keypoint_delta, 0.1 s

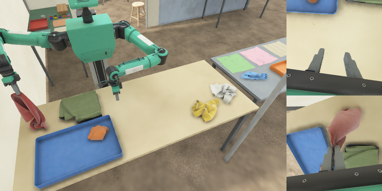R -810 760 785, 9 96 -25, -29 27 92, 4. L -202 872 847, 0 100 1, -26 -1 96, 45. Base. Camera 1870, -1 72 70, 100 2 0

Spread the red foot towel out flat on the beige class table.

R501467494508493486510494476 L502500501499500500499499500 B500500500
